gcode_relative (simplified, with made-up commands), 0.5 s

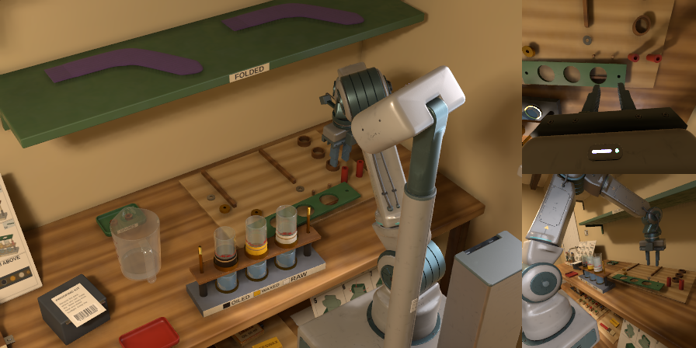R 526 -159 145, 8 1 -100, 12 -99 0, 32. Base. Camera -764 872 1328, 68 -41 -60, -53 -85 -1

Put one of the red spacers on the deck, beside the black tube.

G91 G1 X44.3 Y-53.4 Z-49.0 A-0.6 B4.0 C0.2 S31.9
